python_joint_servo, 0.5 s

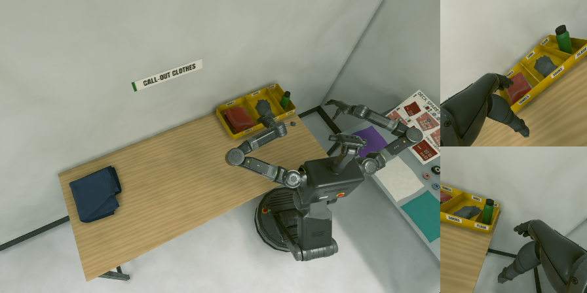R joints 124 71 -113 122 74 -46 59, 481 -227 232, 13 32 -94, 98 9 17, 96, tips 15 -12 123, 21 105 124, 4 106 126, -12 106 122, -27 101 104. L joints 119 64 -95 136 66 -87 80, 420 234 253, 13 2 -99, -98 -15 -13, 96, tips 15 12 123, 21 -105 124, 4 -106 125, -13 -107 122, -28 -103 103. Torso joints 257. Base. Camera -429 754 1736, 45 -12 -88, -18 -98 4
right.servo_j([2.171, 1.247, -1.975, 2.132, 1.299, -0.805, 1.034])
right.gripper.move(0.096)
right.move_thumb(0.015, -0.012, 0.123)
right.move_index(0.021, 0.105, 0.124)
right.move_middle(0.004, 0.106, 0.126)
right.move_ring(-0.012, 0.106, 0.122)
right.move_little(-0.027, 0.101, 0.104)
left.servo_j([2.080, 1.120, -1.656, 2.365, 1.158, -1.513, 1.391])
left.gripper.move(0.096)
left.move_thumb(0.015, 0.012, 0.123)
left.move_index(0.021, -0.105, 0.124)
left.move_middle(0.004, -0.106, 0.125)
left.move_ring(-0.013, -0.107, 0.122)
left.move_little(-0.028, -0.103, 0.103)
torso.move(0.257)
base.move(0.000, 0.000, 0.000)

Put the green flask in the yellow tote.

finish()
